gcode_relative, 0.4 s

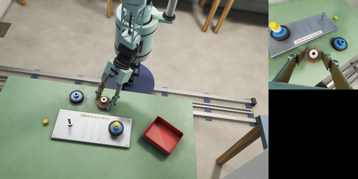R 627 -121 30, 41 -29 -86, -58 -81 0, 79. Camera 1328 -9 1171, -58 3 -82, -9 99 11

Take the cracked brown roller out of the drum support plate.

G91 G1 X0.1 Y0.0 Z-0.4 A0.0 B0.0 C0.0 S94.1
